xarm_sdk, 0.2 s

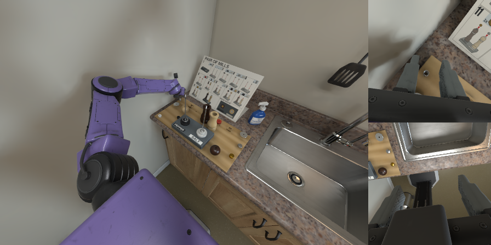R 552 -199 487, 0 0 -100, 0 -100 0, 94. L 649 559 75, 62 32 -72, 46 -89 0, 36. Base. Head 41 49. Camera 109 52 603, 50 43 -75, 66 -75 0
right.set_servo_cartesian([552.4, -199.3, 486.7, 180.0, -0.1, 0.1])
right.set_gripper_position(850)
left.set_servo_cartesian([649.3, 559.2, 74.5, 179.9, -44.2, 27.8])
left.set_gripper_position(324)
base.move(0.0, 0.0, 0.0)
head.move(41.0, 48.7)

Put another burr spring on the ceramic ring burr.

right.set_servo_cartesian([552.5, -199.3, 486.6, 180.0, -0.1, 0.1])
left.set_servo_cartesian([649.4, 559.7, 74.0, 179.9, -44.1, 28.4])
